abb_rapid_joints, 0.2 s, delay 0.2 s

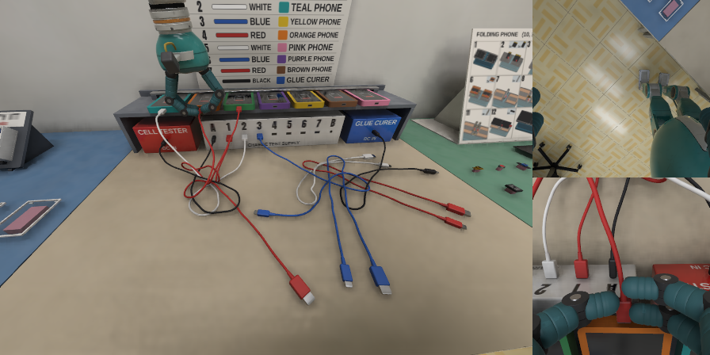R joints 85 52 -79 75 86 -82 -10, 559 -251 112, 4 -10 -99, 63 77 -5, 4, tips 0 -10 129, 12 9 130, -12 13 132. L joints -3 145 30 86 -36 101 -69, 344 331 491, 0 0 -100, 0 -100 0, 126, tips 0 75 145, 12 -74 147, -12 -74 147. Torso joints 486. Base. Head -46 39. Camera 167 -61 255, 54 -56 -63, -72 -70 0
T_ROB_R: MoveAbsJ [85.1,51.8,-79.1,74.9,86.4,-82.5,-9.5], vmax, fine, tool0;
T_ROB_R: g_MoveTo 3.9;
T_ROB_R: Set_thumb [0.0,-10.1,129.5];
T_ROB_R: Set_index [11.5,8.7,130.4];
T_ROB_R: Set_middle [-11.5,13.1,131.5];
T_ROB_L: MoveAbsJ [-3.1,145.1,29.6,85.8,-35.8,100.8,-69.3], vmax, fine, tool0;
T_ROB_L: g_MoveTo 126.1;
T_ROB_L: Set_thumb [0.0,75.1,145.4];
T_ROB_L: Set_index [11.5,-74.1,146.5];
T_ROB_L: Set_middle [-11.5,-74.1,146.5];
Set_torso [486.4];
Set_base [0.0,0.0,0.0];
Set_head [-45.9,39.1];

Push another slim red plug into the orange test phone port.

T_ROB_R: MoveAbsJ [85.1,51.1,-78.9,72.0,86.5,-82.3,-11.7], vmax, fine, tool0;
T_ROB_R: g_MoveTo 0.0;
T_ROB_R: Set_thumb [0.0,6.3,118.0];
T_ROB_R: Set_index [11.5,-2.9,122.8];
T_ROB_R: Set_middle [-11.5,-3.3,122.1];
T_ROB_L: MoveAbsJ [-3.7,145.5,29.7,85.4,-35.6,100.7,-69.4], vmax, fine, tool0;
Set_base [0.2,-0.1,0.0];
Set_head [-45.7,39.1];
